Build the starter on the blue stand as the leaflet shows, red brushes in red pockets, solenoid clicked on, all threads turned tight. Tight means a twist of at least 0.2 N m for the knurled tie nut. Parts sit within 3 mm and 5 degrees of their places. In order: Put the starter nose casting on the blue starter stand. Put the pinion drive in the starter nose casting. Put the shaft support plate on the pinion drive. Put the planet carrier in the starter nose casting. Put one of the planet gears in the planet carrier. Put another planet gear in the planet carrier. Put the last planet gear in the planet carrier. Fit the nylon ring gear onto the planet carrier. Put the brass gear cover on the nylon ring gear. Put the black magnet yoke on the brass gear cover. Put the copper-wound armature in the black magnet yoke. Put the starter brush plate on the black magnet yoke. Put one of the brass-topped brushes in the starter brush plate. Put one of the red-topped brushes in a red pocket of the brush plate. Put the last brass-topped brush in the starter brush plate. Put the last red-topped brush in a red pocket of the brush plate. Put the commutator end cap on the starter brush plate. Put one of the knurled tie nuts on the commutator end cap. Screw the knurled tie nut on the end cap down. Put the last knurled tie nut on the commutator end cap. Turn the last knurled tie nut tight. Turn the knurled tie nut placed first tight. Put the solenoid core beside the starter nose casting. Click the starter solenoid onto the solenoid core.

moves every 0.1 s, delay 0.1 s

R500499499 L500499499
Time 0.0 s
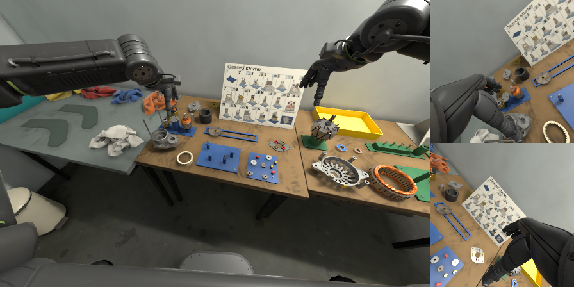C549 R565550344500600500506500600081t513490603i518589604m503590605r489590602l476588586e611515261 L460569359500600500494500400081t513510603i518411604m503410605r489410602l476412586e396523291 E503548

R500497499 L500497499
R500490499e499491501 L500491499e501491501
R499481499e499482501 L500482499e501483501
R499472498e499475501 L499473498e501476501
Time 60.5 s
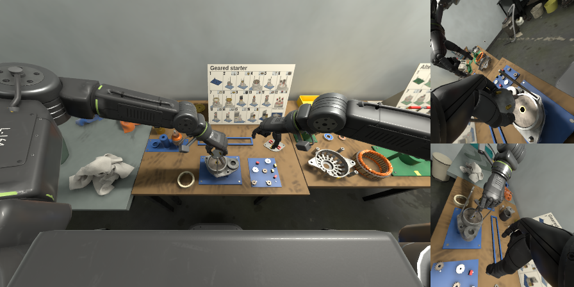C556 R539599319500600500419500559041t513503604i513576605m505536562r492534555l483533550e620548265 L499614317498600507401497515020t514485605i513442604m505462552r492464547l482465543e410541305 E500556

L500495498t499495499i500500501m500501502r500500501
Lt500496499m500501503r500501502l501501501
L499498499t500497500i500501500m500501503r500501503l501501502
Lt500498500m500500504r500501503l501501503
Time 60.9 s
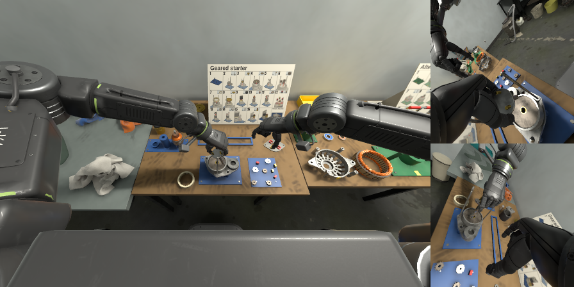C556 R539599319500600500419500559041t513503604i513576605m505536562r492534555l483533550e620548265 L499613317498600507401497515022t512485604i513439606m505463554r492465548l482466544e410541305 E500556

Li500501500r500501503
Lm500500503l500500502
Lt500498500m500500502r500500502l500500502
Lm500500502
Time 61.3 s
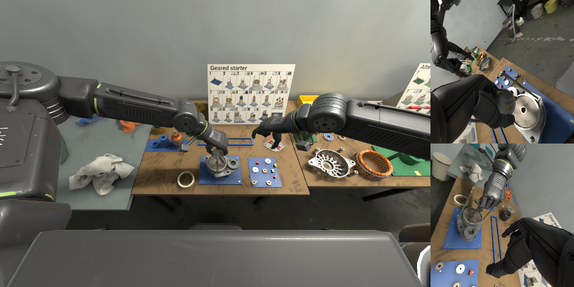C556 R539599319500600500419500559041t513503604i513576605m505536562r492534555l483533550e620548265 L499613317498600507401497515023t512486605i513438606m505463558r492466552l482466547e410541305 E500556

Li500501500m500500502r500500502
Ll500501501
L499500499501499503500
L499500499502497507500m500500501
L500501499502496510500
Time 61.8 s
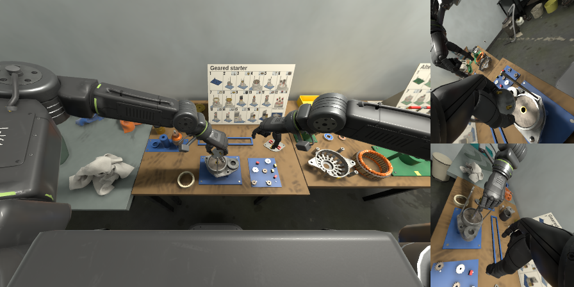C556 R539599319500600500419500559041t513503604i513576605m505536562r492534555l483533550e620548265 L499613317497600508401496515023t512486605i513438606m505463560r492466554l482467548e410540305 E500556

L500501499503496512500
L500502499502497512500
L500501500503497512500
L500501500503496512500l500500501
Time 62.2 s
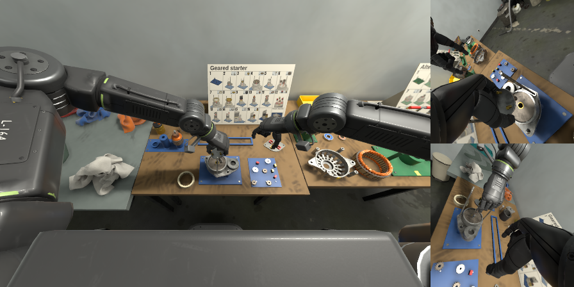C556 R539599319500600500419500559041t513503604i513576605m505536562r492534555l483533550e619548265 L499614317483598510402482510023t512486605i513438606m506464561r492466554l482467549e417536308 E500556

L500501500503496512500
L500502499502496512500e524490505
L499502499502497511500
L499501499502498508500
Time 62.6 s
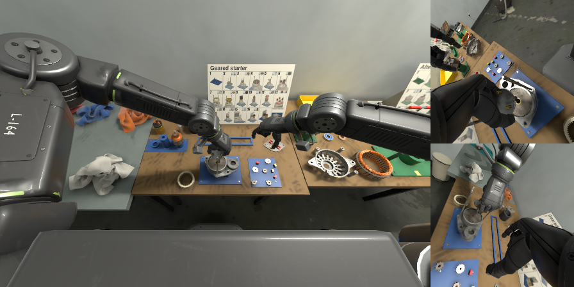C556 R539599319500600500419500559041t513503604i513576605m505536562r492534555l483533550e619548265 L498615317469594512405468505023t512486605i513438606m506463561r492466554l482467549e424532309 E500556

hold
L499499499501499502500
hold
hold
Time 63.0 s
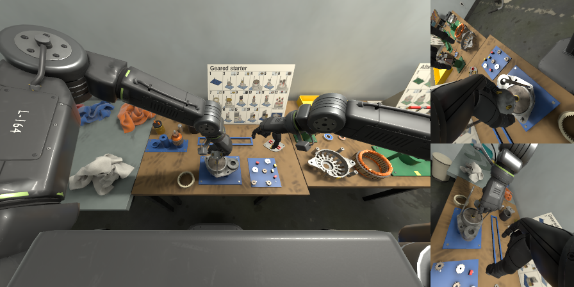C556 R539599319500600500419500559041t513503604i513576605m505536562r492534555l483533550e619548265 L498616317462591513408461503023t512486605i513438606m506463561r492466554l482467549e428530310 E500556

hold
L499500499
L499501499500499500500
L499502499
L499504499
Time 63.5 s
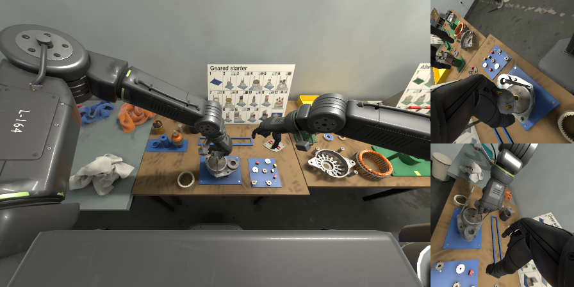C556 R539599319500600500419500559041t513503604i513576605m505536562r492534555l483533550e619548265 L498616317461591513408461502023t512486605i513438606m506463561r492466554l482467549e429530310 E500556

L499505499
L499506499
L499506499
L499506499
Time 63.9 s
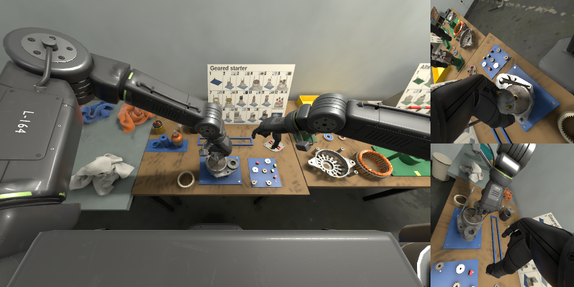C556 R539599319500600500419500559041t513503604i513576605m505536562r492534555l483533550e619548265 L498618317461591512408460501023t512486605i513438606m506463561r492466554l482467549e429531310 E500556

L499506499
L499506499
L499506499
L499506499
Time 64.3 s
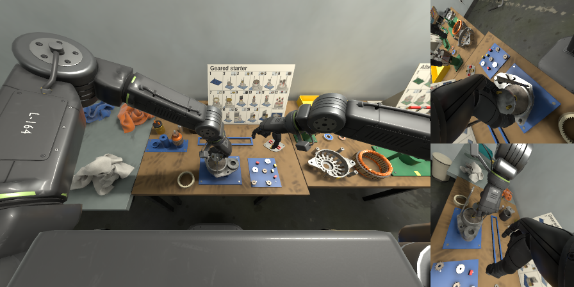C556 R539599319500600500419500559041t513503604i513576605m505536562r492534555l483533550e619548265 L498620317461591512408460501023t512486605i513438606m506463561r492466554l482467549e430533311 E500556

L499506499e504502501
L499506499
L499506499
L499505498
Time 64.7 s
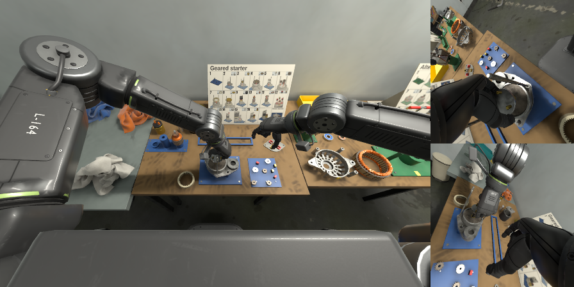C556 R539599319500600500419500559041t513503604i513576605m505536562r492534555l483533550e619548265 L498623318461591512408460501023t512486605i513438606m506463561r492466554l482467549e431534311 E500556

L499503499
hold
hold
Lt500499500
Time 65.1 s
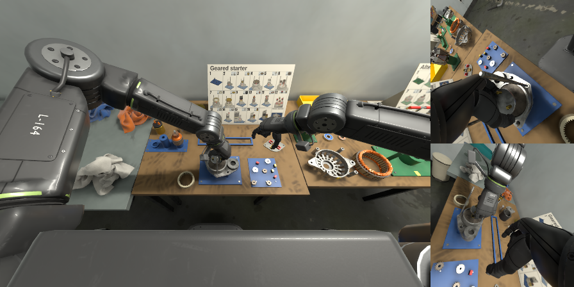C556 R539599319500600500419500559041t513503604i513576605m505536562r492534555l483533550e619548265 L498625318461591512408460501023t512486605i513438606m506463561r492466554l482467549e431535311 E500556

Li500501500
Lt500501500i500499500
hold
Lt500502500i500498500
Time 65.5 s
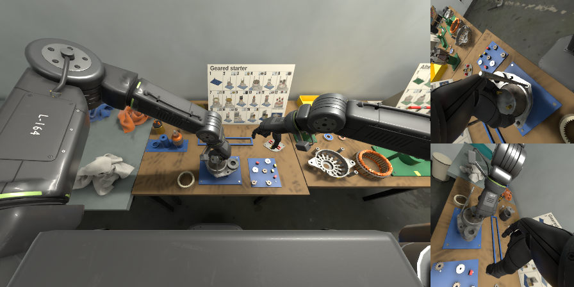C556 R539599319500600500419500559041t513503604i513576605m505536562r492534555l483533550e619548265 L498625318461591512408460501025t512487605i513437606m505463561r492466554l482467549e431535311 E500556

Lt500502500i500498500
Lt500504500i500497500
Lt500508500i500490500r500500501
Lt500511500i500485499m500500501
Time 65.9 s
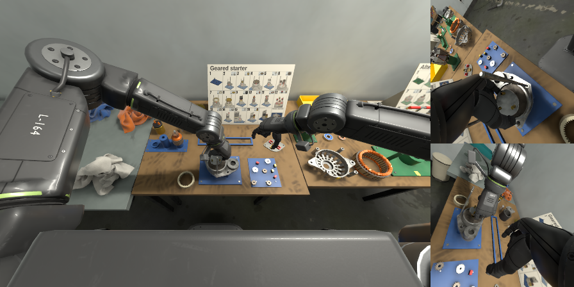C556 R539599319500600500419500559041t513503604i513576605m505536562r492534555l483533550e619548265 L498625318461591512408460501029t512490605i512433606m505463561r492466554l482467549e431535311 E500556

Lt500507500i500487499
Li501492498
Li500501500m500500501r500500501
Li500504500
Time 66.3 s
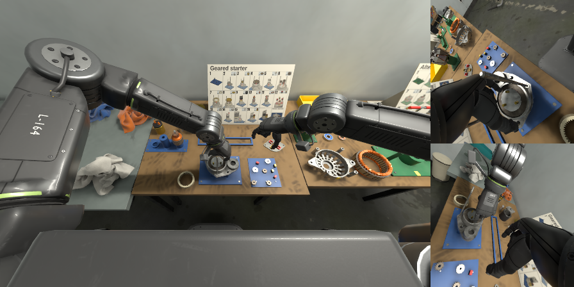C556 R539599319500600500419500559041t513503604i513576605m505536562r492534555l483533550e619548265 L498624318461591512408460501045t512498605i513418605m505463562r492466555l482467549e431535311 E500556

L500500499i500505501
hold
hold
L500499498
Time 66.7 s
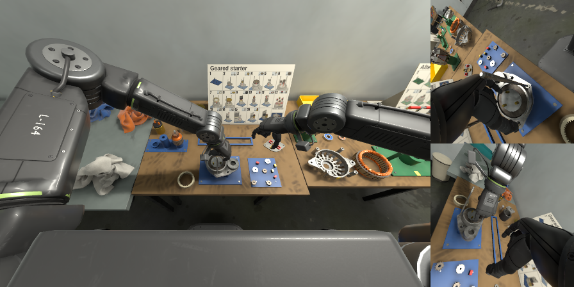C556 R539599319500600500419500559041t513503604i513576605m505536562r492534555l483533550e619548265 L498625318461591512408460501043t512498605i513423605m505463562r492466556l482467549e431535311 E500556

L501499498
hold
L501500499
Ll500500501
hold
